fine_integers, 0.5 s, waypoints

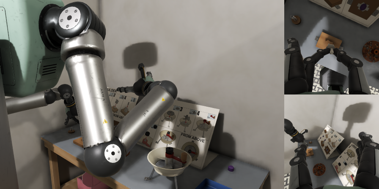R 434 -260 409, 76 64 -7, 64 -72 26, 126, tips 0 -75 145, 23 74 147, 0 74 147, -23 74 147. L 532 100 143, 49 -1 -87, -4 -100 -1, 4, tips 0 12 145, 23 -88 141, 0 -10 147, -23 -90 139. Base. Camera -503 -610 621, 92 31 -25, 32 -95 0
43364,-26040,40925,-18631,-9816,-19147,12610,0,-7529,14510,2303,7362,14675,0,7362,14675,-2303,7362,14674,53242,9953,14339,30377,-591,7900,381,0,1195,14488,2303,-8806,14057,0,-956,14654,-2303,-8975,13948,0,0,0

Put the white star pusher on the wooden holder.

43355,-26037,40923,-18621,-9825,-19159,12610,0,-7528,14510,2303,7360,14675,0,7360,14675,-2303,7360,14675,55201,10135,11370,31157,5082,7313,0,0,734,14328,2303,-9260,13648,0,-203,14369,-2303,-9359,13650,2,17,3
